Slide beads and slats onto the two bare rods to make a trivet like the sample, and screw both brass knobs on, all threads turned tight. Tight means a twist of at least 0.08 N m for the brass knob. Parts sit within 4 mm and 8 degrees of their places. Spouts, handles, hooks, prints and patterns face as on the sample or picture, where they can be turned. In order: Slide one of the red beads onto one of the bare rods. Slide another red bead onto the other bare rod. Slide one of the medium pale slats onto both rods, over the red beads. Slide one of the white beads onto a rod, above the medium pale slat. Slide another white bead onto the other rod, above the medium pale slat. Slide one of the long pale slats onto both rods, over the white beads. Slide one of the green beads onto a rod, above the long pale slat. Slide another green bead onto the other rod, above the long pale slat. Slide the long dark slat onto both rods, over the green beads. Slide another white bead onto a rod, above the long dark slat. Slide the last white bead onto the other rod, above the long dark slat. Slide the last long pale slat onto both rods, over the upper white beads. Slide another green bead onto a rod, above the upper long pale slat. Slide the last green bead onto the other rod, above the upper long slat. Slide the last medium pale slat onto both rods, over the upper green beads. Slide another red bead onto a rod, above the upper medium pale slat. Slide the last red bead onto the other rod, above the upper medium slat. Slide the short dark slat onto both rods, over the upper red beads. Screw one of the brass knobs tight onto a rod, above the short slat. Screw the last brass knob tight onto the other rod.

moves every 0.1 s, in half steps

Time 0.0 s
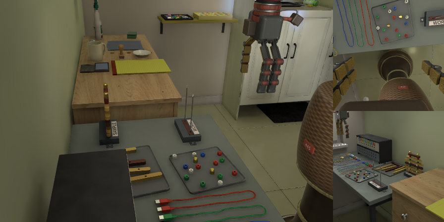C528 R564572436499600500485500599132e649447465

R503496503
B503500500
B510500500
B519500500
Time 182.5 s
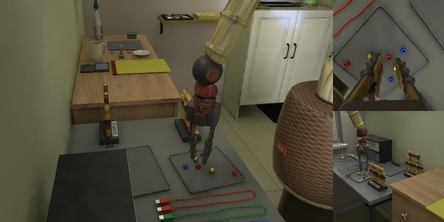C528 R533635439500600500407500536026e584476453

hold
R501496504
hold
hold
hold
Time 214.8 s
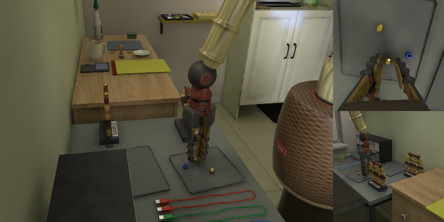C528 R531642448500600500414501449026e580480457

R503510503
hold
R501498502
R501496502498498501474
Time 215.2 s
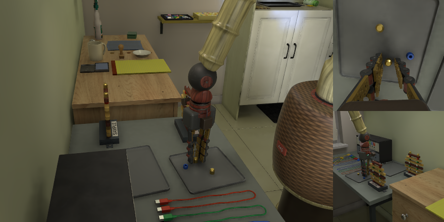C528 R531643448500600500414500449026e579481457

hold
R501498502500500500500
hold
hold
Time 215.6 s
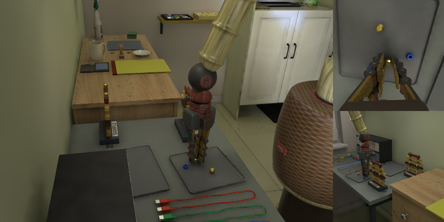C528 R531643448500600500414500449015e579481457

hold
R503496503
hold
hold
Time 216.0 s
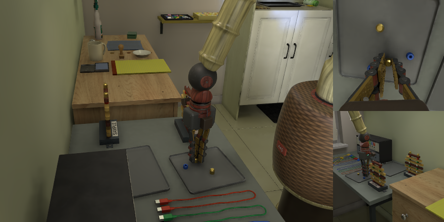C528 R531643448500600500414500449014e579481457

hold
hold
hold
R501486502
R501470502
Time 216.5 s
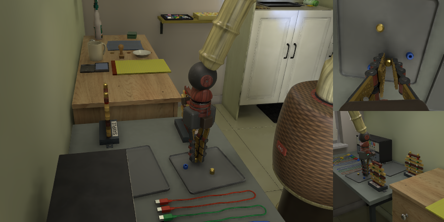C528 R531642448500600500414500449013e579481457

R501444502500498500500
R501424504500494500500
R501406507500482500500
R502396512499472498500
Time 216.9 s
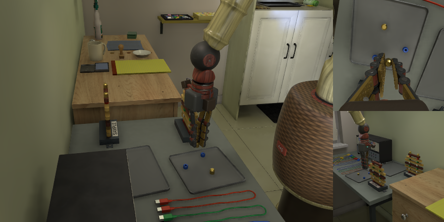C528 R531625449499600500419499441013e588471459

R500392518499466498500
R499394524499464498500
R499398534502464499500
R498402545502462499500
